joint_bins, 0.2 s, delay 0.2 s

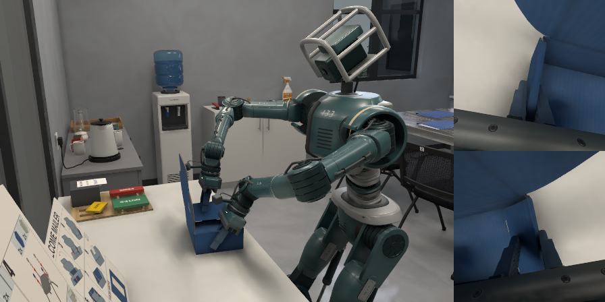R joints 93 29 -111 97 78 -64 71, 502 -104 65, 22 4 -97, 1 -100 -4, 29. L joints 80 32 -109 108 36 -68 94, 503 107 29, 57 0 -82, 1 -100 0, 9. Torso joints 405. Base. Camera 695 1235 635, -20 -94 -26, -98 21 -2

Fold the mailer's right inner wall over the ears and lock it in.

123 130 119 140 81 130 161 17 128 128 128 127 129 129 127 15 128 128 128 128
